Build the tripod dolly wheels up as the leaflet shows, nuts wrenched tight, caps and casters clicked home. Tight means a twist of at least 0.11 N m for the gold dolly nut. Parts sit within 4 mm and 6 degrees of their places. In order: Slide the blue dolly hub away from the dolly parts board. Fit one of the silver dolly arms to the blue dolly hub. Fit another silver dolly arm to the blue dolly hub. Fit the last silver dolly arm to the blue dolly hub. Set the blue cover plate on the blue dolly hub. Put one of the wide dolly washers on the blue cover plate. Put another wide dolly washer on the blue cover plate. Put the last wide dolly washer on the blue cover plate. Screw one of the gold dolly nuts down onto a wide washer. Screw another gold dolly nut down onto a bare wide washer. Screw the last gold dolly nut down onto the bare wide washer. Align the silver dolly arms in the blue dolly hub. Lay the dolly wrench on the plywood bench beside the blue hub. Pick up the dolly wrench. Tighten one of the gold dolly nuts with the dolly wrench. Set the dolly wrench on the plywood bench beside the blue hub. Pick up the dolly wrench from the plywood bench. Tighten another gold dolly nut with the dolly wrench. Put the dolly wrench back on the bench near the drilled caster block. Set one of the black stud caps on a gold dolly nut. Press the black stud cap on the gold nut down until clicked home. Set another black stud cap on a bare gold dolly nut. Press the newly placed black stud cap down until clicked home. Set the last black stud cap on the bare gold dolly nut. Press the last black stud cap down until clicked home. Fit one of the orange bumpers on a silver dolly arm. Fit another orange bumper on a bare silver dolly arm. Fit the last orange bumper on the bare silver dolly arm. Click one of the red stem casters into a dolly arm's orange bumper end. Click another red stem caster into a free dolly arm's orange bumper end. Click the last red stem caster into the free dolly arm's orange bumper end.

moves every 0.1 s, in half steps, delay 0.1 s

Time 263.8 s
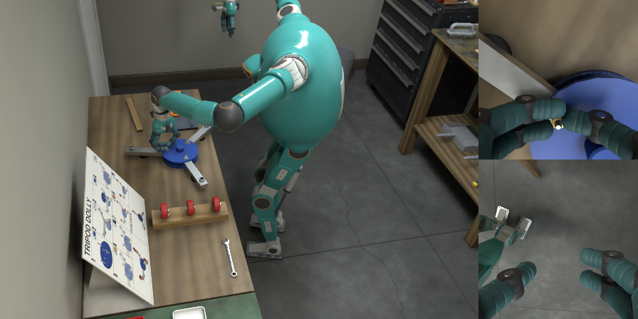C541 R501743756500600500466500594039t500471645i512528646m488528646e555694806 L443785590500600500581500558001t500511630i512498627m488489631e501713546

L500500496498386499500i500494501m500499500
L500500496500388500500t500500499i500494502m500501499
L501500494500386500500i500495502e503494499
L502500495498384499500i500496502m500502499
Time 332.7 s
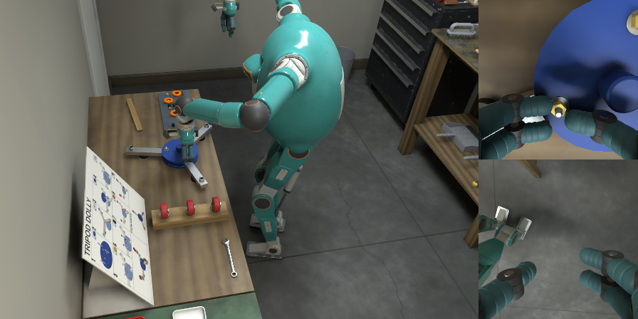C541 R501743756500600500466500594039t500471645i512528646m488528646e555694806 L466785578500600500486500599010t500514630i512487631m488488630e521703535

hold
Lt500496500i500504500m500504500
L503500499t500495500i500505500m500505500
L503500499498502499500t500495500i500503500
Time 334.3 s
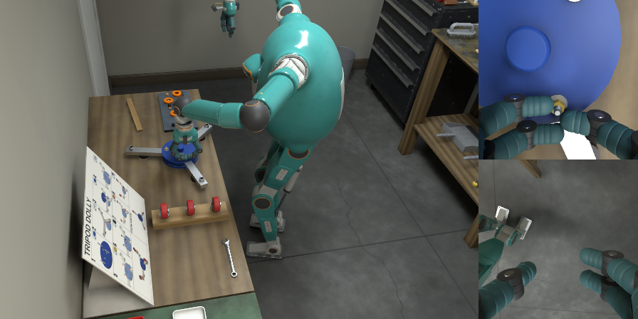C541 R501743756500600500466500594039t500471645i512528646m488528646e555694806 L464785576500600499600500499000t500510630i512488632m488498628e521704535

L497502503502568501500t500492495i500511495m500501500
hold
L501502503500504500500
hold
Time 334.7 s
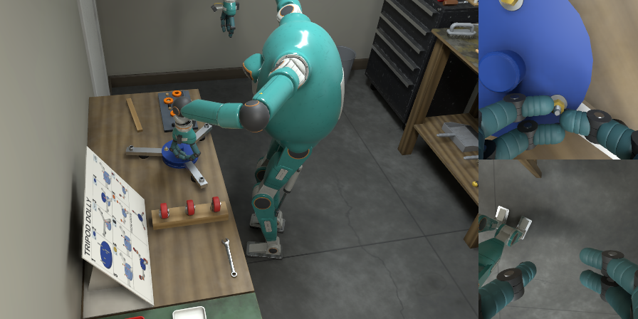C541 R501743756500600500466500594039t500471645i512528646m488528646e555694806 L464785576500600500591500459000t500510630i512488632m488498628e521704535

Lt500494496i500509496
L503502503500496500500t500498499i500503499
L502502505499488497500t500501500i500499500m500499500
L505502504499450497500t500502500i500498500m500497500
L505502502500408500500t500504500i500496500m500496500
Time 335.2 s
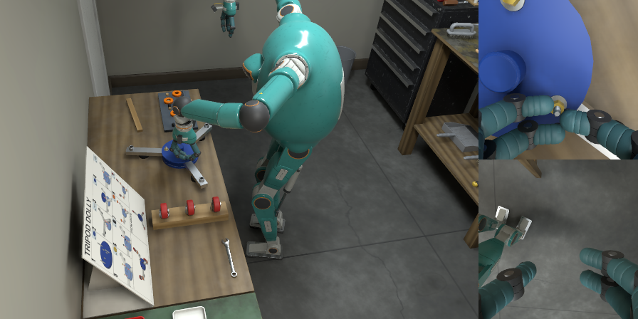C541 R501743756500600500466500594039t500471645i512528646m488528646e555694806 L464785577500600500593500462000t500510630i512488632m488498628e521704536

L504500500500388500500t500504500i500496500m500496500
L506500501498386499500i500498500m500494501
L505500502498386499500t500501500i500501499m500494502
L505500504498386499500i500502499m500494502e500494500
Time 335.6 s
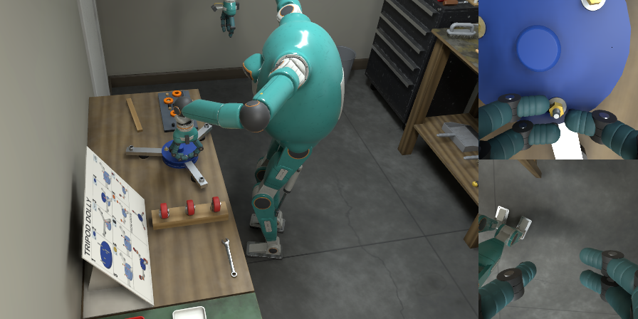C541 R501743756500600500466500594039t500471645i512528646m488528646e555694806 L465785577500600500594500535008t500514630i512484632m488494628e522704535

L503500503500386500500i500502499m500496502
L502500505500386500500i500502499
L502498505498386499500
L502500505499394497500
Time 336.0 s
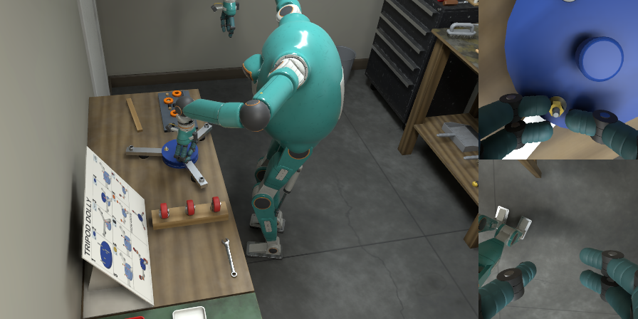C541 R500743756500600500466500594039t500471645i512528646m488528646e555694806 L466785578500600500536500593010t500514630i512486631m488488630e522703535

L501502503500432500500
L499502502500474500500
L500500500
hold
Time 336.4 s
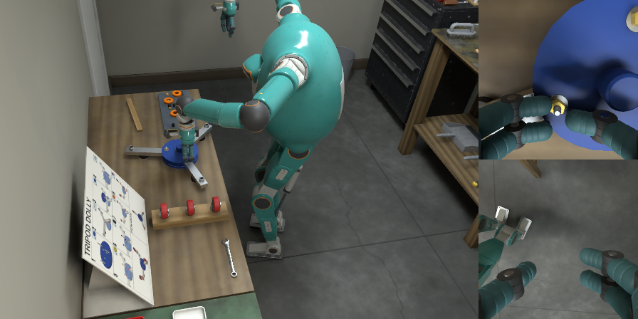C541 R501743756500600500466500594039t500471645i512528646m488528646e555694806 L466785579500600500485500599010t500514630i512487631m488488630e521704535

Lt500495500m500504501
L500500500500502500500t500494500
L499500497499504502500m500505500
L499500497499504502500t500496500m500506500
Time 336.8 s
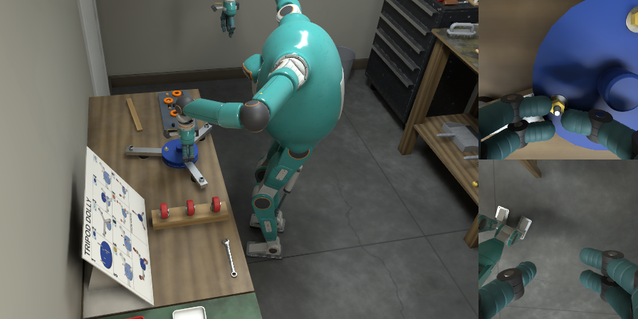C541 R501743756500600500466500594039t500471645i512528646m488528646e555694806 L466785579500600500486500599004t500510630i512487631m488491631e521704535

L501500498500512500500t500499498i500502499m500501499
L500502496500550500500t500496496i500504498m500502498
L499502493500590500500t500494495i500506497m500503497
L499500493500608500500t500493495i500506497m500504497
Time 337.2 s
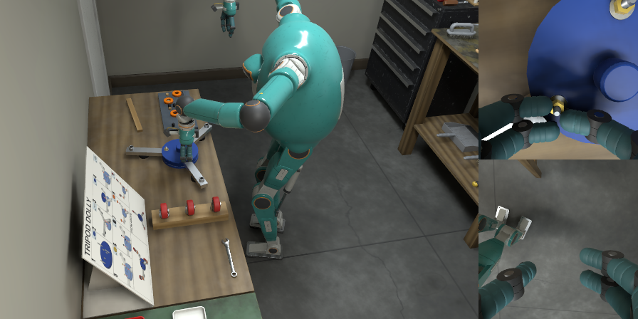C541 R501743756500600500466500594039t500471645i512528646m488528646e555694806 L466785578500600500512500599002t500510629i512487630m488494630e522704535

L496500494502612501500i500507497
L496500494502614501500t500493495m500502499e499492502
L494498495502614501500
L493498497502614501500m500501500
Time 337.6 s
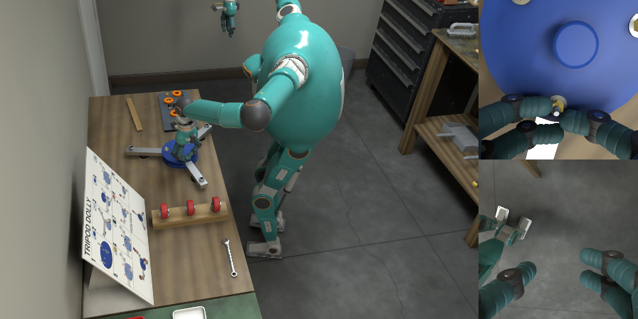C541 R501743756500600500466500594039t500471645i512528646m488528646e555694806 L465785577500600500582500558000t500509629i512487630m488498627e522703535

L494500499501614503500t500492495i500508497m500501500
L493500501501614503500
L494500504500606500500m500501500
L496500505500568500500
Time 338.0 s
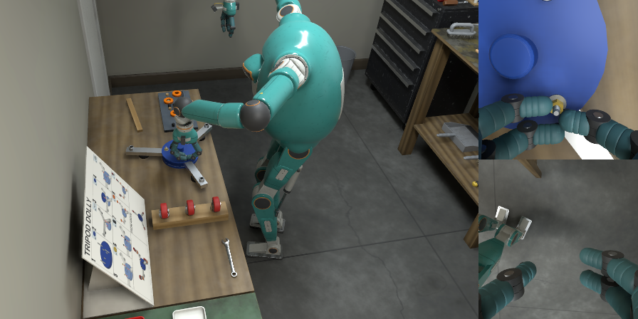C541 R501743755500600500466500594039t500471645i512528646m488528646e555694806 L464785576500600500598500478000t500509630i512487631m488498628e522703535

L498500504500526500500
hold
hold
L499500506503496499500t500494497i500506497
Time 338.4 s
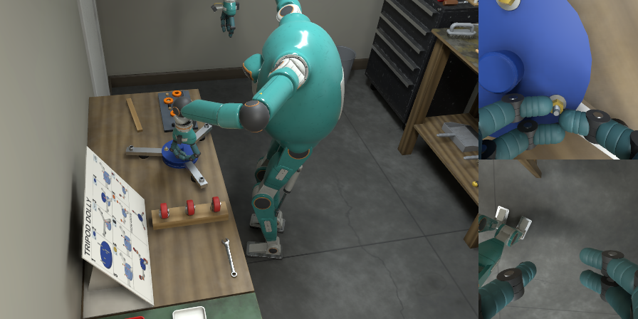C541 R501743756500600500466500594039t500471645i512528646m488528646e555694806 L464785576500600500591500459000t500509630i512487631m488498628e521704535

L501500507503486499500t500498499i500502499
L501500507500448500500t500501500i500499500m500499500
L504500506500408500500t500502500i500497500m500497500
L506500505500388500500t500503499i500495500m500496500
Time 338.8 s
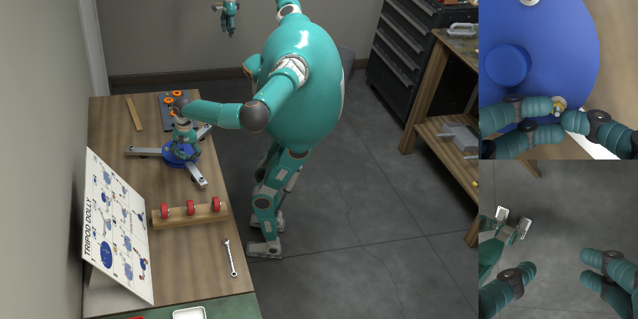C541 R501743756500600500466500594039t500471645i512528646m488528646e555694806 L464785577500600500598500483001t500511630i512488631m488498628e521704535

L507500503501384498500t500503499i500497500m500496500
L505502502499386497500i500501500
L503502503498386499500i500503500m500494501e500494500
L505500504498384499500m500494502
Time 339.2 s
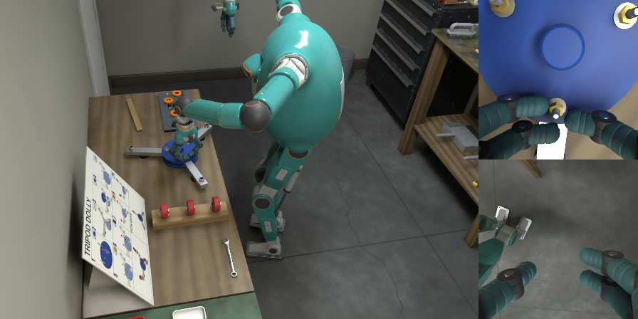C541 R501743756500600500466500594039t500471645i512528646m488528646e555694806 L465785578500600500578500562007t500514629i512485631m488494628e522704535

L502498505500384500500
L502500505500386500500m500497502
L502500505498394499500m500498501
L501500503498432499500
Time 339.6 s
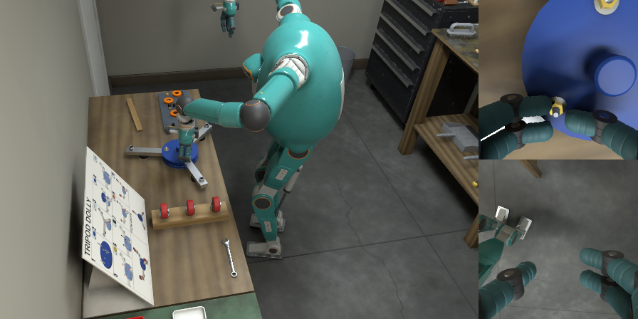C541 R501743756500600500466500594039t500471645i512528646m488528646e555694806 L466785578499600500506500600010t500514629i512487631m488488630e522703535

L499500502500474500500
hold
hold
L501500498501502498500t500496500m500504500
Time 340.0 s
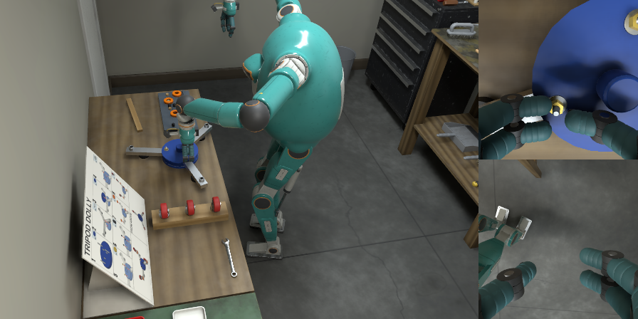C541 R501743756500600500466500594039t500471645i512528646m488528646e555694806 L466785579499600500485500599010t500514629i512487631m488488630e521704535

L502500496502502496500t500495500m500505500
L501502498501504498500t500495500
L501502498500512500500t500496500m500505500
L500500496500550500500t500501499m500499500
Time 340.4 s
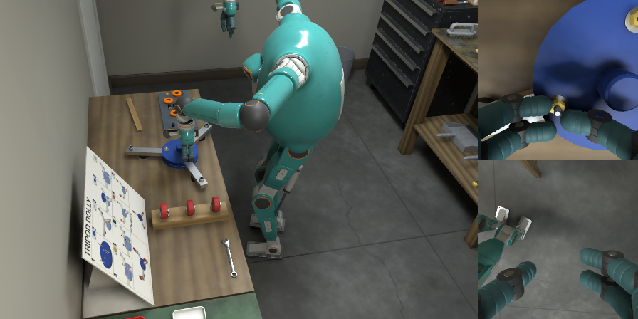C541 R501743756500600500466500594039t500471645i512528646m488528646e555694806 L466785579500600500488500599004t500510630i512487631m488492630e521704535

L499500493500590500500t500498498i500503499m500501499
L499502493502610501500t500495496i500505497m500503498
L498502495502614501500t500493495i500507496m500505497
L496500494502614501500e497494503
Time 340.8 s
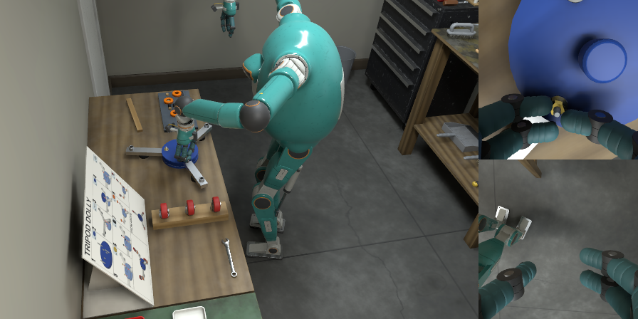C541 R501743756500600500466500594039t500471645i512528646m488528646e555694806 L466785578501600500550500586003t500511629i512487631m488494629e522704535

L495500496500614500500t500492496
L495500498501612503500
L495500498502614501500i500508497m500501500
L494502499502614501500
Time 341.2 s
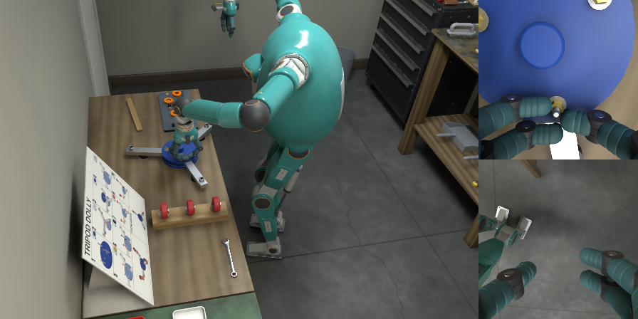C541 R501743756500600500466500594039t500471645i512528646m488528646e555694806 L465785577500600500598500520001t500510630i512486631m488497627e521703535

L493502501500606500500
L495502502500566500500
L497502503500526500500
hold
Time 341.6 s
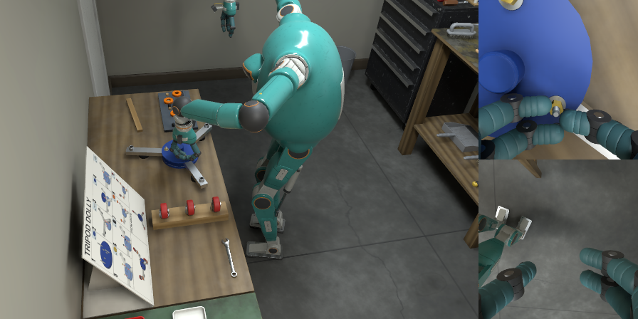C541 R501743756500600500466500594039t500471645i512528646m488528646e555694806 L464785576501600499592499460001t500510630i512486631m488498627e521704536

hold
L498502504502498501500t500496498i500505498
L498502505504488502500t500500499i500501500
L500502504502448501500t500502500i500498500m500498500
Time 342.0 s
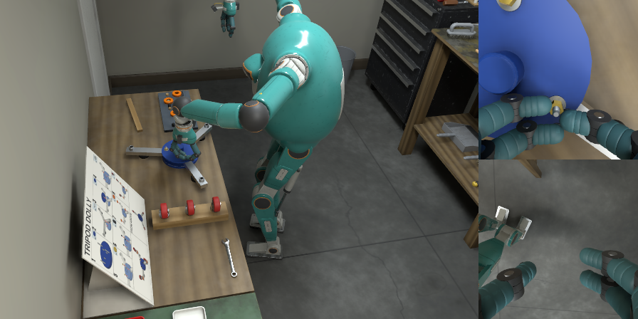C541 R501743756500600500466500594039t500471645i512528646m488528646e555694806 L464785576500600500592500460001t500510630i512487631m488498627e521704536

L503502503500408500500t500503500i500496500m500497500
L505500502498390499500m500496500
L505500502498386499500t500502500i500499500
L505500502500386500500i500503500m500495501
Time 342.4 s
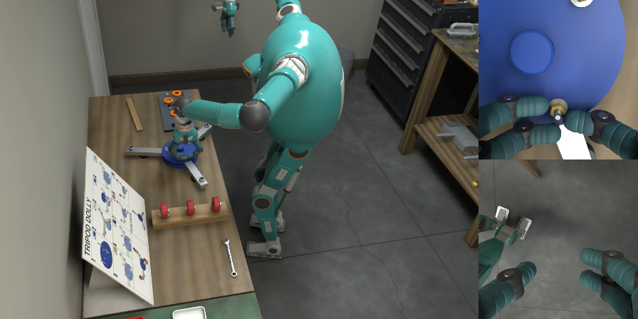C541 R501743756500600500466500594039t500471645i512528646m488528646e555694806 L465785577500600500597500525007t500513630i512484631m488495627e521704535

L505500504500386500500m500495502
L503500503498386499500m500495503e497496501
L502502505498386499500m500496502
L502500505500386500500
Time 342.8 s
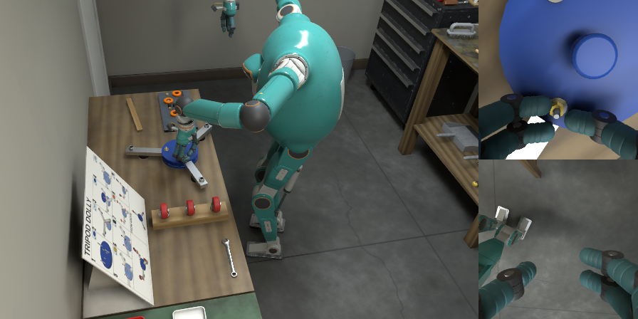C541 R501743756500600500466500594039t500471645i512528646m488528646e555694806 L465786578500600499546501589009t500514630i512487631m488489630e521704535

L502498505500394500500
L501500503500434500500
L499502502500474500500
hold
